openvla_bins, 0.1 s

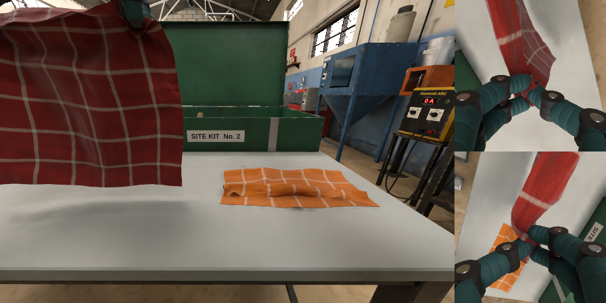R -103 -154 177, 0 87 50, -44 -45 78, 0, tips 0 -6 144, 12 6 146, -12 6 146. L -284 -165 174, -1 87 49, -43 44 -79, 0, tips 0 6 143, 12 -7 145, -12 -6 145. Base. Head 0 20. Camera 172, 0 -94 -34

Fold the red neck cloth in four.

128 130 131 128 131 131 0 128 128 128 128 128 128 128 128 128 128 131 130 130 125 125 0 128 128 128 128 128 128 128 128 128 128 128 128 128 128
